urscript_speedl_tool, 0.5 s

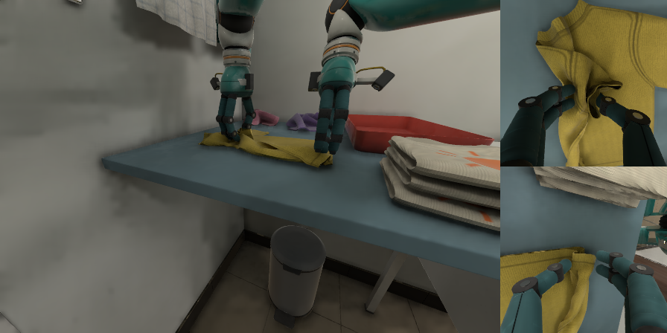R 138 84 298, -15 93 -35, -33 -38 -87, 36, tips 0 -27 145, 12 26 147, -12 26 146. L -28 88 428, 0 100 2, 62 -2 78, 24, tips 0 21 145, 12 -20 146, -12 -20 146. Base. Head 17 23. Camera 121, 0 39 92, 100 0 0

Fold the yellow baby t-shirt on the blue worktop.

speedl(in_tool([0.000, 0.000, 0.000, 0.00, 0.00, 0.00]), a=5) # right
rq_move(184) # right
set_thumb([0.000, 0.000, 0.000]) # right
set_index([0.000, 0.000, 0.000]) # right
set_middle([0.000, 0.000, 0.000]) # right
speedl(in_tool([0.001, 0.000, -0.010, 0.02, 0.01, 0.00]), a=5) # left
rq_move(206) # left
set_thumb([0.000, 0.000, 0.000]) # left
set_index([0.000, 0.000, 0.000]) # left
set_middle([0.000, 0.000, 0.000]) # left
set_base([0.000, 0.000, 0.000])
set_head([0.00, 0.00])
